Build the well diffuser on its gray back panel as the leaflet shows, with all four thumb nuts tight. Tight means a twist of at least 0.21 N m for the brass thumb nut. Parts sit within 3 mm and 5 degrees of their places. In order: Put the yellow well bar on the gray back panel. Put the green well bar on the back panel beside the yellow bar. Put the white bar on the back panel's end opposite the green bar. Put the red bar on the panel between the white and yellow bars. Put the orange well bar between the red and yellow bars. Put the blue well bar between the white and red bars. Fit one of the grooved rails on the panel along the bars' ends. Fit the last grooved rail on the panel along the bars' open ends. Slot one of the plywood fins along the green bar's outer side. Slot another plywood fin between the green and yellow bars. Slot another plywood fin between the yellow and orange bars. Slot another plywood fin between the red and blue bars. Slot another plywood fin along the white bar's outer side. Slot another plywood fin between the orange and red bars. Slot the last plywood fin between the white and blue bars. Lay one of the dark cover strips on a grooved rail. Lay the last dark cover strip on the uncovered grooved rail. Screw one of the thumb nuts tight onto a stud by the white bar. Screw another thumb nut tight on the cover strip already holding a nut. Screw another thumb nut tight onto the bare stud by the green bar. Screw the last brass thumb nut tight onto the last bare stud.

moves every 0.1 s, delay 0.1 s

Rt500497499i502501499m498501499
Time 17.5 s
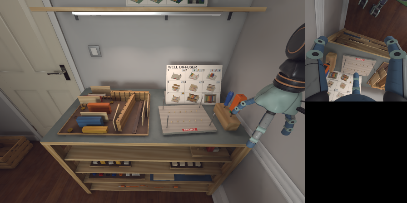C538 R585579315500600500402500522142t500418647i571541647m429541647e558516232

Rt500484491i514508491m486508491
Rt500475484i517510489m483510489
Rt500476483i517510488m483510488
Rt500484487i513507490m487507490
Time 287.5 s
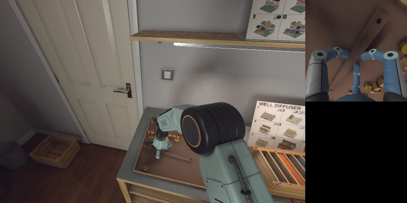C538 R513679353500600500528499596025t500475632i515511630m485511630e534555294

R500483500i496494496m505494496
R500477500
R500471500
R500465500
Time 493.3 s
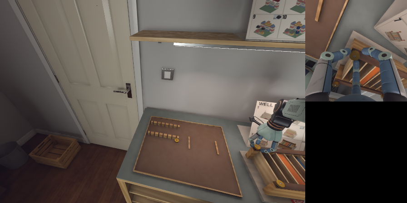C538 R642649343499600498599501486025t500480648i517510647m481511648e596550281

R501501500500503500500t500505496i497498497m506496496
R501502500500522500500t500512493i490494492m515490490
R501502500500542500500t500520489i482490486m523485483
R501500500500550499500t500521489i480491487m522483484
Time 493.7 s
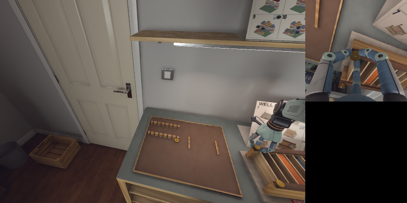C538 R642650343498600498584500446020t500481646i515504644m487514646e596550281

R501499501500548499500i480495489m519481486
R501499501500531499500i478498489m515477487
Rt500518490i480501490m514473486
Rt500517491i481502491m513472486
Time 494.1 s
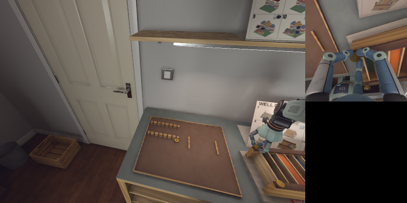C538 R642650343499600498559499419017t500483645i512503643m489517645e596550281

Ri482502492m513471486
Rt500518490i482502492m512470485
hold
Rt500514493i489498495m512477489
R498497500t500505498i496500498m505493497
R497496499500498500500t500499500i501500500m499501500
R497497498500484500500t500497500i502501500m497501500
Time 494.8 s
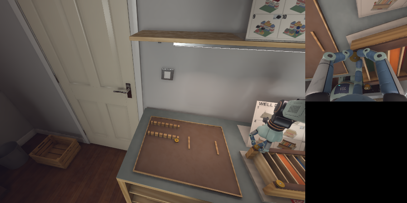C538 R642650343499600498560499420020t500482646i514504644m488518645e596550280

R496497496500470501500t500495500i503502500m495502500
R497499497500464501500t500492500i508507501m490501501
R499500498500462500500t500491500i508508501m491498501
R499500500500462500500t500495500i508508501m493496501
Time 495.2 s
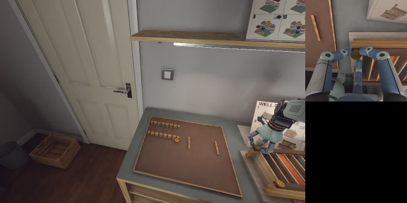C538 R641649342499600498591500459036t500473646i521510645m480518646e595549280

R499500500500466501500i504504501m496496500
R500500500500479501500i501501501
Rm499499500
Ri499499500
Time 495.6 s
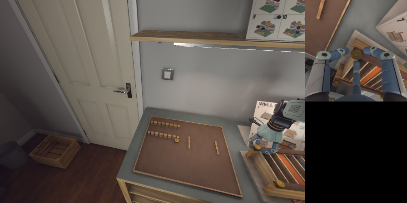C538 R641649342499600498600501492041t500472646i525514646m476514646e595549280

hold
Rt500505500i495497500m504497500
R501501500t500511500i490495500m510494500
R501503501t500511500i490495500m510494500
Rt500511500i489494500m510494500
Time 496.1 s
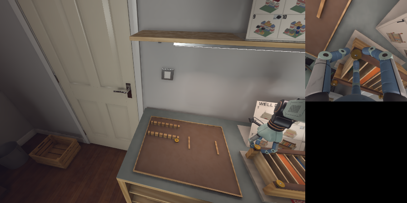C538 R642650342499600498600501491025t500479647i518510647m483510647e596549280

R500501500500504500500t500501498i498499498m502499498
R501501500500522499500t500509494i488493492m512493492
R501501500500542499500t500517489i478487484m522487484
R500500500500550500500t500516492i480491488m518488488
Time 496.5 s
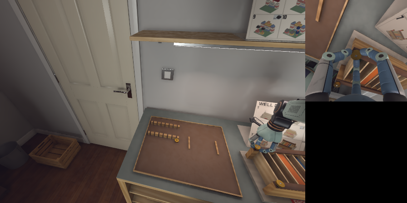C538 R642650342499600498591500459021t500481645i517506645m486512645e596549280

R500499500500548500500t500513494i481496491m514486490
R500499500500530499500t500515493i477498489m514481489
R500499500500511499500t500517492i473498487m514477487
R500499499t500520489i472497485m515474484
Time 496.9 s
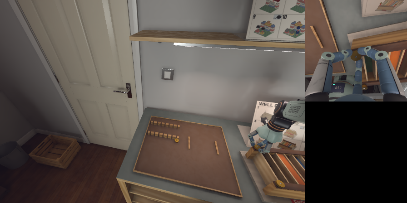C538 R642650343499600499563500423020t500481645i516503644m489515645e596549280

Ri474497486m515473484
Ri476498486m515472483
Ri476498487m515472483
R498499499500502500500
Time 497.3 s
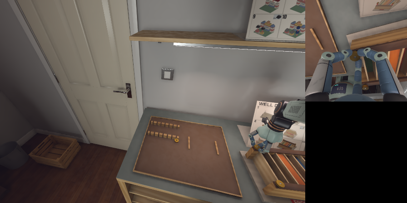C538 R642650343499600499563500423019t500481645i513504644m488514645e596549280

R497499499500514500500i477499488m515470483
R497499499500526500500
R497499499499532500500t500521489i478500488m514469482
R496499499499531500500i478501489m513467482
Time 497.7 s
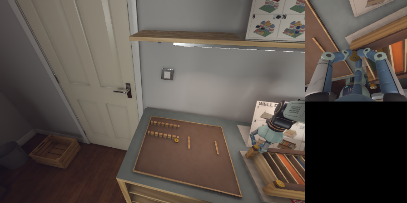C538 R642650342499600499535499406018t500481645i513503643m491516644e596550280

R496499499500519500500t501521488i479503489m511466482
Rt501521488i478505490
R496498500500502501500t501520489
hold
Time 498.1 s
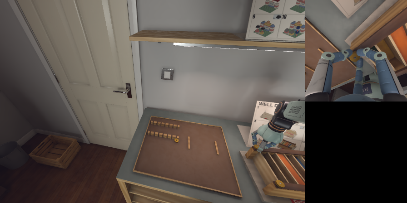C538 R642650342499600499519500402018t500481645i513503643m493517644e596549280

Rt501521488i477506490
hold
R496499500499503500500t501521488i476507489
R496499500499513500500
R496498500500522500500t501521488i476508489
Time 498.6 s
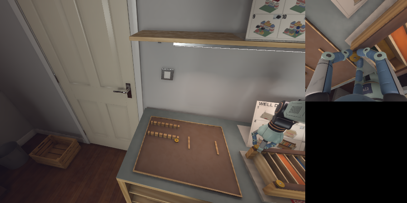C538 R642650342499600499515499401018t500482645i513503643m493517644e596550280

R496498499500516500500t501521489i476509489
R494498500500507500500t501520489i481504491m508465483
Rt501520489i488483488m503468488
R494499502t501521489
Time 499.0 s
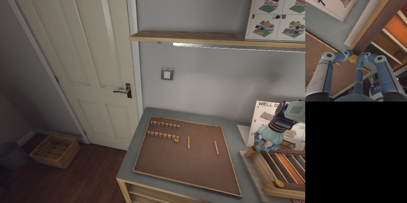C538 R643650342499600499496499400014t500483644i503512641m497515642e596549280

Rt501520489m502469489
Rt501521489i489490492
R494500504500502500500t502522488i488492492m500471491
R494501504500516500500t502522488
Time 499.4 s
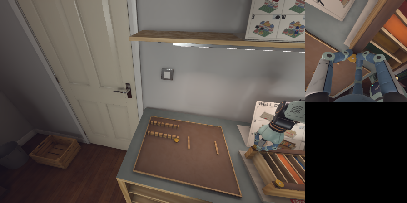C538 R643650342499600499495499400010t500482645i504507640m498512641e595549280

R494501504500529500500t502524486i487492491
R494501504500522501500t500520489i487488489m510483489
hold
hold
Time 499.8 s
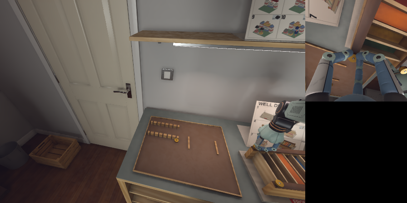C538 R643650342499600499466498406008t500483645i505505640m500512640e596549280

R494501505501500500500t500520490i485489489m510482489
hold
hold
R494500505t500515492i488491492m510490491
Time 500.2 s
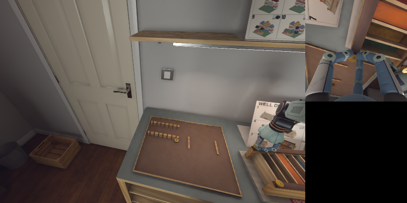C538 R643649342499600499465499406008t500484645i505506641m501512641e596549280

R494499505500496501500t500505498i496497498m502495498
R494499504500479501500t500499500i501500500m499500500
R494500503500462501500t500497500i502501500m496501500
R495500503501454501500t500495499i504501500m495502500
